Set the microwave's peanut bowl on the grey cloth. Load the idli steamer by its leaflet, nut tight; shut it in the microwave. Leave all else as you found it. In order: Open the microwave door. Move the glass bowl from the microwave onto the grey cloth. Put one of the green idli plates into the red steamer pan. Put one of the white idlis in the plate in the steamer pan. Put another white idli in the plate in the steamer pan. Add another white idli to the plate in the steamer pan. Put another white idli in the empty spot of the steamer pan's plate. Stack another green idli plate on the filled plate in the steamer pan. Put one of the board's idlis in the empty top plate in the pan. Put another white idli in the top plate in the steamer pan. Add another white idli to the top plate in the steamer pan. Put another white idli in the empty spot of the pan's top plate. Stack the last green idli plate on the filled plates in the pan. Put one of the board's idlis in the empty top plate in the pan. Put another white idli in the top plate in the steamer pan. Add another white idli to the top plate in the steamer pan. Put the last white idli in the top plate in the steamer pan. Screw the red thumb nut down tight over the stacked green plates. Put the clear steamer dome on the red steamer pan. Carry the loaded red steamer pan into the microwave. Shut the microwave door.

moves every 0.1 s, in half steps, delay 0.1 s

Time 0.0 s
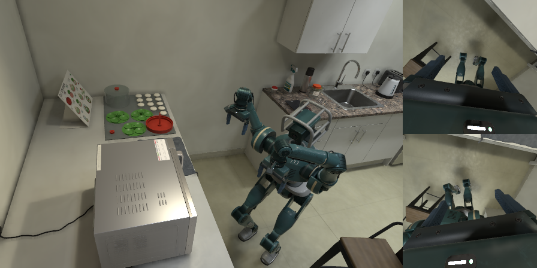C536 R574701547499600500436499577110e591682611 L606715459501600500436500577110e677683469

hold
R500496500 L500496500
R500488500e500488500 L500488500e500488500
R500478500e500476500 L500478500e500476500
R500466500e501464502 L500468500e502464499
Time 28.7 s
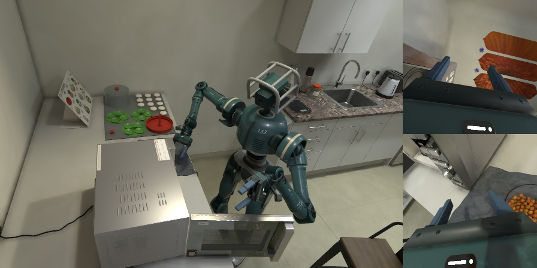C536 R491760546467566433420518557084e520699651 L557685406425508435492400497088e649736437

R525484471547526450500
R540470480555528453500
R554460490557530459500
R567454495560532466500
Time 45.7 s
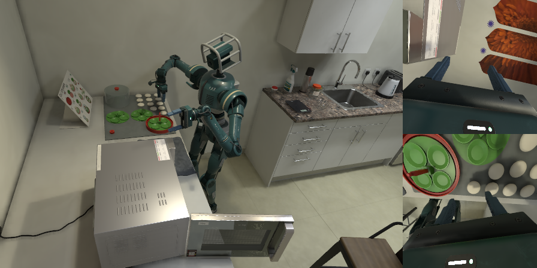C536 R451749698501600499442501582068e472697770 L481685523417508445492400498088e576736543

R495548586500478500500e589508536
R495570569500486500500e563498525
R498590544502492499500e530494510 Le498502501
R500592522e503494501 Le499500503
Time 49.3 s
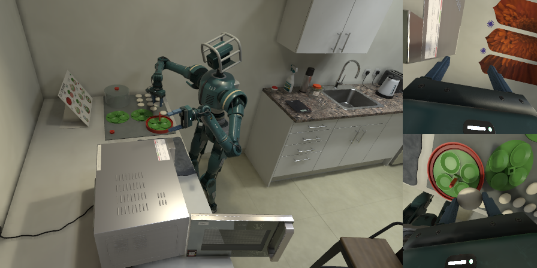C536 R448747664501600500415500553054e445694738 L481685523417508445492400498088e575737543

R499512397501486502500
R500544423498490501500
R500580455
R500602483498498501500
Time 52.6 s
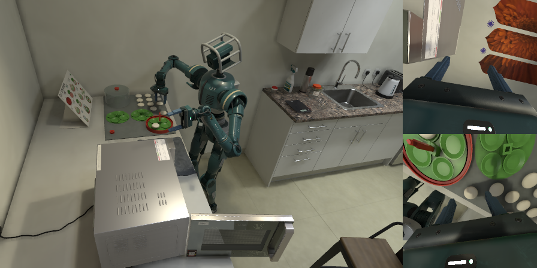C536 R452755694500600500410500544067e469698767 L481685524417508445492400498088e575737543

R517592521
R507562506
R501522502
hold
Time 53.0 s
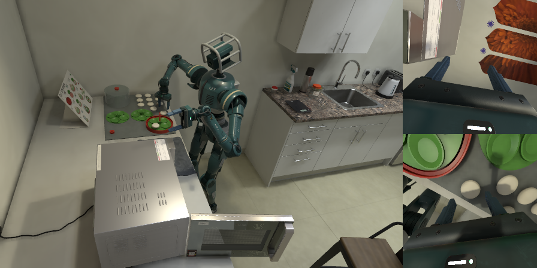C536 R456771700500600500410500543067e474698771 L480685523417508445491400498088e575737543

hold
hold
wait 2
R497530499
R496558500
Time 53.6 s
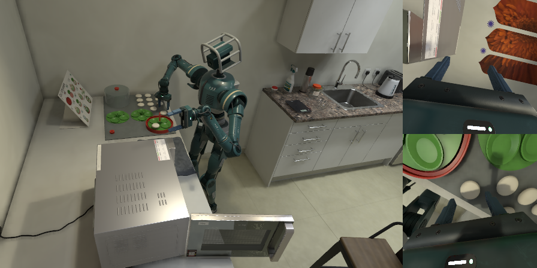C536 R456771700500600500410500543067e474698771 L481685523417508445492400498088e575737543

R498562501
R500546500
R502524499
R500508500
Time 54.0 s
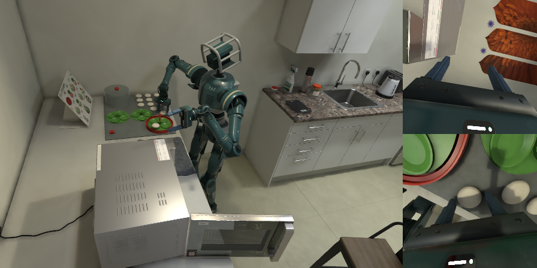C536 R455783700500600500410500543067e470699768 L481685523417508445491400498088e575737543

hold
R500498500500500500484
R500498500
hold
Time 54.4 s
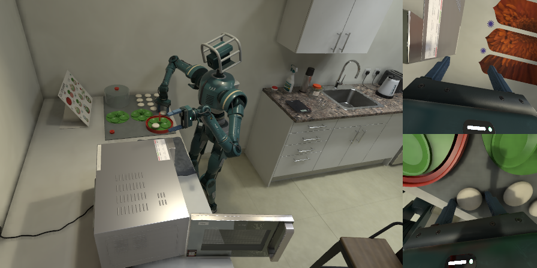C536 R455783700500600500410500543060e470699768 L481685523417508445492400498088e575737543

hold
R499494498500500500494
R500460496
R501428487
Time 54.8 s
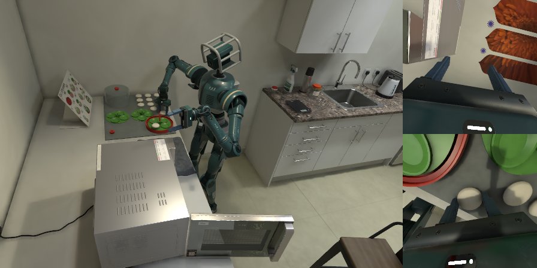C536 R455782700500600500410500543054e471699768 L481685523417508445491400498088e575737543

R505432457502502499500
R510458427502504499500
R511482408e414512424 Le500502500
R513494402500502500500e412506408
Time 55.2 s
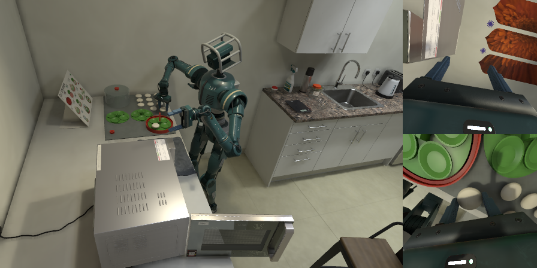C536 R457770689500600500411500545054e460700760 L481685523417508445491400498088e575737543

R513498402500504500500
R516502410
R510502443
R503500480
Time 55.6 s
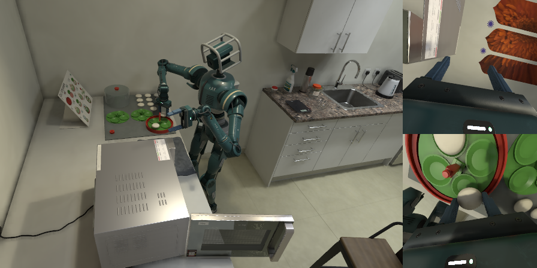C536 R459770670501600501411500546054e446702741 L481685523417508445491400498088e575737543

R500498500498502501500
hold
hold
hold
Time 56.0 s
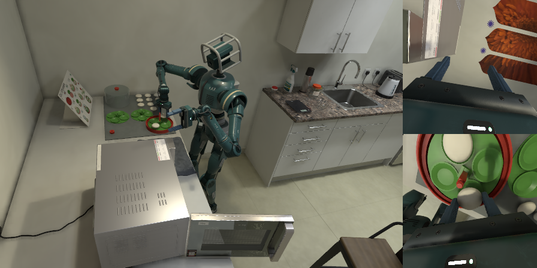C536 R459769669500600500412500547054e446702741 L481685524417508445492400498088e575737543

R499524503500498500500
R499544503
R499542503
R500526500500500500510
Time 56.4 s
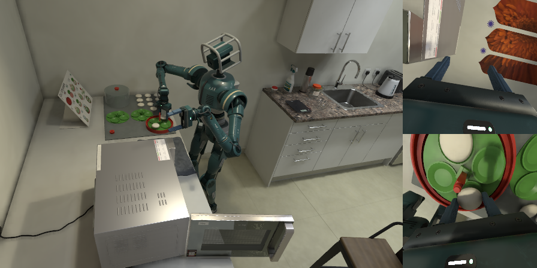C536 R459774669500600500411500547054e446703741 L481685524417508445492400498088e575737543

R500512500
R500504500
hold
R499496503
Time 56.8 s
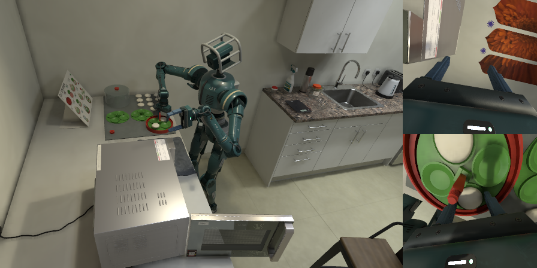C536 R459778669500600500411500547064e446705741 L481685523417508445492400498088e575737543

R492474514500506500500
R483454528500514500503
R472464550500524500500
R463486566500532500500
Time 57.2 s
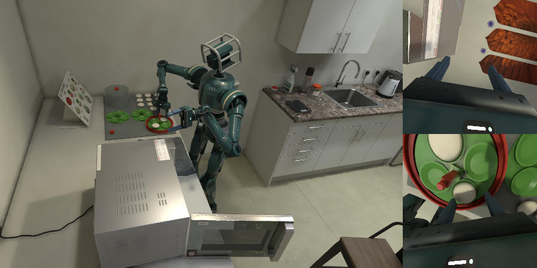C536 R457772673500600500415500553067e449703745 L481685523417508445492400498088e575737543

R458500574500536500500
R457502577500536500500
R457502577500536500500
R457500577500536500500
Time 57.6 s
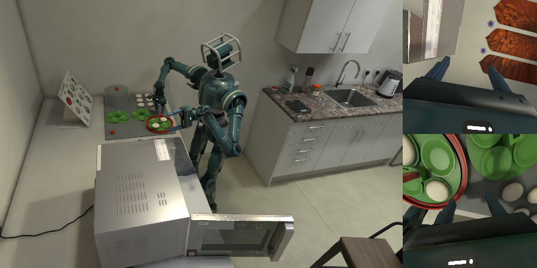C536 R448771689500600500431501573067e460700760 L481685523417508445492400498088e575737543

R457500577503536501500
R457502577503536501500
R456502575500536500500
R459500570500532500500e538498526
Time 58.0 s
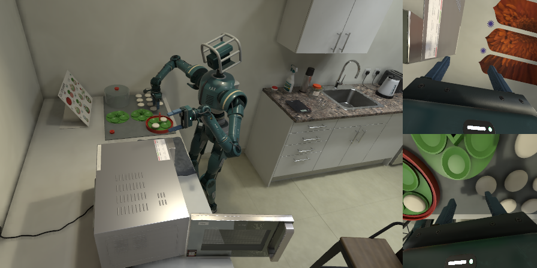C536 R438771708500600500456501590067e474698771 L481685523417508445492400498088e575737543

R474500544500520500500e523504515 Le506496498
R491500516
hold
R502502499503500501500
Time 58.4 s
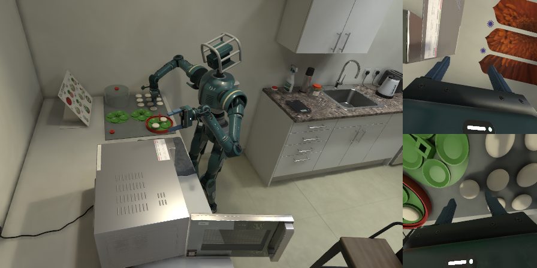C536 R435771714500600499464501593067e478698773 L481685523417508445492400498088e576736543

hold
R500500500
R500504500
R496530500
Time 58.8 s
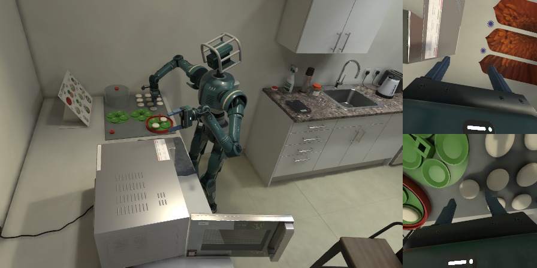C536 R435772714500600500464500593067e477698773 L481685523417508445492400498088e576736543

R492556497
R495558498
R497544499
R500522500
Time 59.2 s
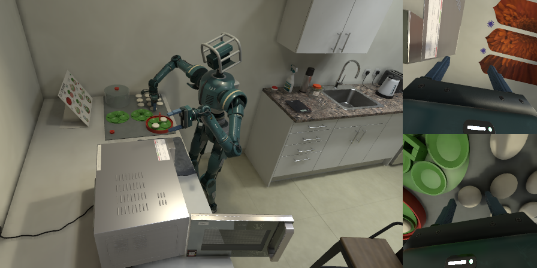C536 R434781713500600500464500593067e474699770 L480685523417508445491400498088e576736543

hold
R500500500
R500500500500500500484
hold
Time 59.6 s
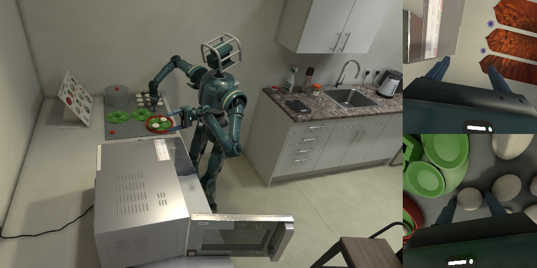C536 R434783713500600500464500593062e473699770 L481685523417508445492400498088e576736543

hold
R500500500500500500493
R500492500
R499454498
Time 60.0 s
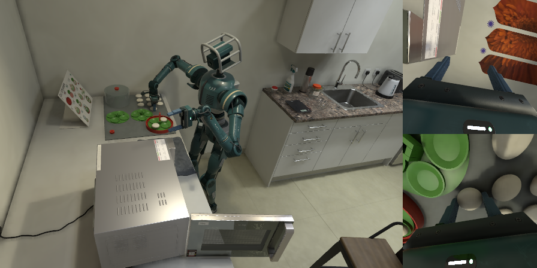C536 R434783713500600500464500593054e473699770 L481685523417508445491400498088e576736543

R500414496500500500505
R507394484
R513398473499502498500
R520414458499510498500
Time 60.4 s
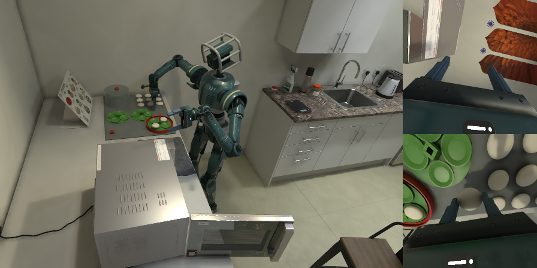C536 R435765711500600500465500594054e476698772 L481685524417508445492400498088e576736543

R526432447500520500500
R532450438502528499500
R536466432501534497500
R540480422500538500500
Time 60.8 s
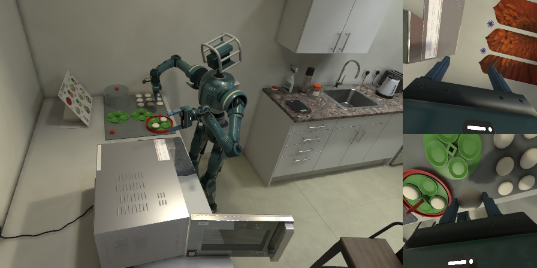C536 R441752700500600500480500598054e472698769 L481685523417508445492400498088e576736543

R544490414500538500500
R548496408500538500500
R549498406500538500500e431490422 Le500502500
R549500406498538501500
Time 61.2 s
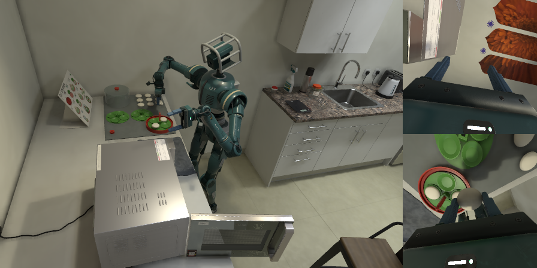C536 R450750681500600501507499600054e458698757 L481685523417508445491400498088e576736543

R550500408500538500500
R552502407499540498500
R547506411499538498500
R538530427498530501500
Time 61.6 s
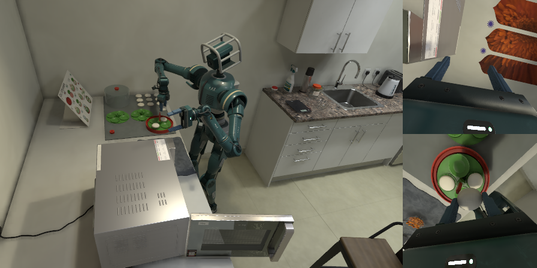C536 R461751659501600501538499593054e442696731 L481685523417508445491400498088e575736543

R527558449498522501500e483520434
R514586475e493530464
R503594492
R501564502
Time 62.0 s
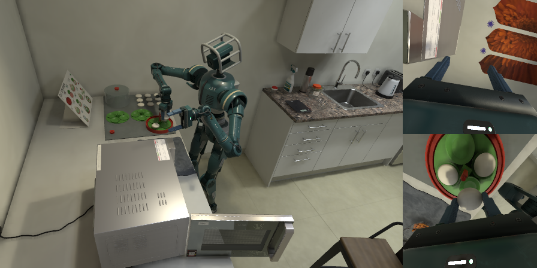C536 R465766651500600500547500588054e439702721 L481685523417508445491400498088e575736543

R501524502
hold
hold
hold
R500522500
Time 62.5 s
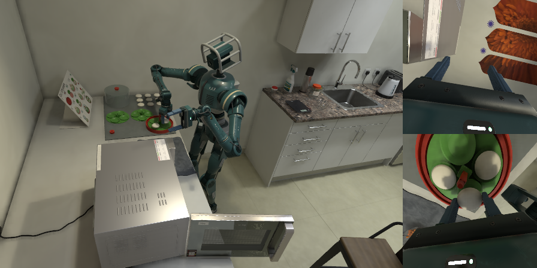C536 R465770652500600500546500589054e439704721 L481685523417508445492400498088e576736543

R500542500
R501540502
R501526502500500500510
hold
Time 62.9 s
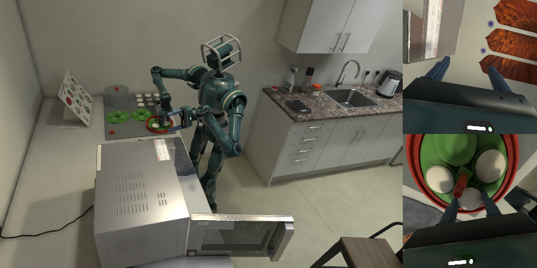C536 R465776652500600500546500589054e439707721 L480685523417508445491400498088e575736543

R500504500
hold
R500492500
R499456498
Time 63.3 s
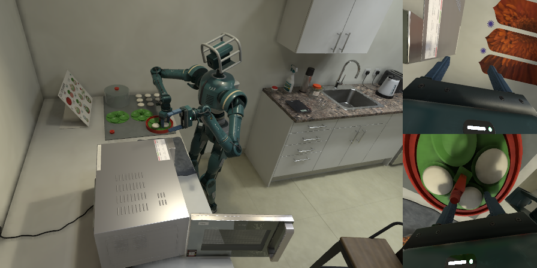C536 R465778652500600500547500589064e439708721 L481685523417508445492400498088e576736543

R497418499
R496398506e499450515
R490402519500500500504e504450526
R476426544e517464555
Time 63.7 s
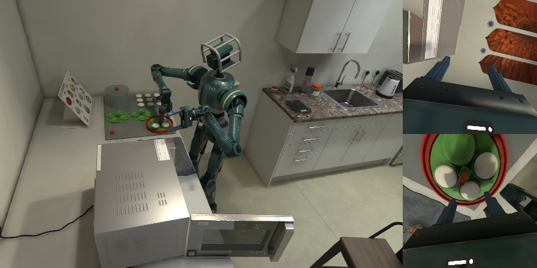C536 R464763652500600500547500589064e439701723 L481685523417508445492400498088e576736543

R463454570
R454480587
R452494592
R453500594502498499500
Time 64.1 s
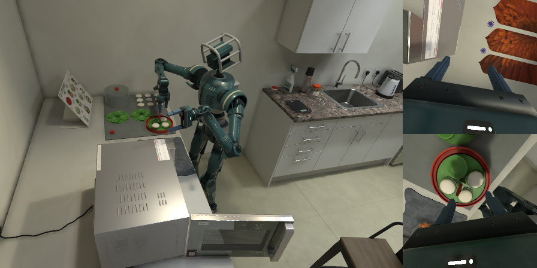C536 R457752668500600499547500589068e449697745 L481685524417508445492400498088e575736543

R453500594
R451502594
R450502592
R450500592501498502500
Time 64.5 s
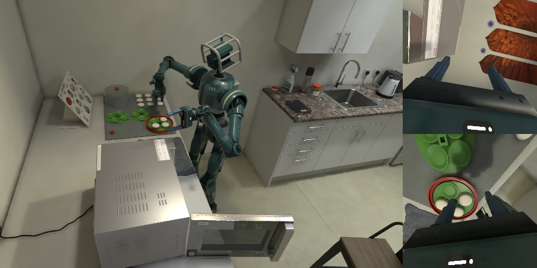C536 R447752688501600500546500589068e464698763 L481685523417508445492400498088e575736543

R450500592
R452500592
R452502592e554504535
R450504592e547508527 Le498502501
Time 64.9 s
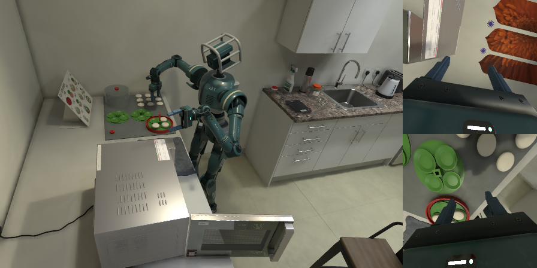C536 R437752708500600500545500589068e477698772 L481685523417508445492400498088e575737543

R452512592500498500500
R459534582
R465558570
R477580545
